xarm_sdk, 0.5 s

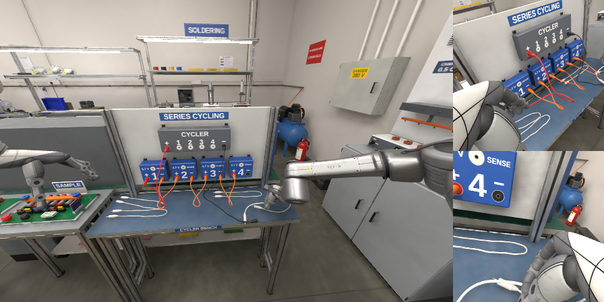R 654 -231 810, 13 32 -94, 92 -38 0, 0, tips 19 45 122, 20 55 123, 7 48 68, -11 47 60. L 513 401 1059, -12 -32 -94, -94 34 1, 104, tips 9 10 133, 25 -112 135, 6 -113 135, -11 -113 131. Base. Camera 146 -6 1340, 90 -7 -44, -8 -100 0
right.set_servo_cartesian([653.8, -231.0, 809.7, -179.9, -20.4, 67.4])
right.set_gripper_position(0)
right.move_thumb(18.7, 44.8, 122.2)
right.move_index(20.3, 55.0, 123.2)
right.move_middle(7.3, 48.2, 67.5)
right.move_ring(-10.8, 46.8, 60.4)
left.set_servo_cartesian([512.8, 400.5, 1059.4, 179.7, -20.0, -109.8])
left.set_gripper_position(850)
left.move_thumb(8.8, 10.0, 133.1)
left.move_index(24.9, -112.4, 134.9)
left.move_middle(6.5, -112.6, 135.3)
left.move_ring(-11.3, -113.3, 131.3)
base.move(0.0, 0.0, 0.0)

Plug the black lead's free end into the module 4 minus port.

right.set_servo_cartesian([651.5, -265.5, 765.3, -180.0, -22.1, 66.3])
right.set_gripper_position(1)
right.move_thumb(19.7, 55.8, 118.2)
right.move_index(21.2, 46.0, 118.1)
right.move_middle(7.3, 49.2, 67.0)
right.move_ring(-10.8, 46.8, 59.4)
left.set_servo_cartesian([512.8, 399.9, 1059.6, 179.7, -20.1, -109.8])
base.move(0.1, 0.0, 0.0)
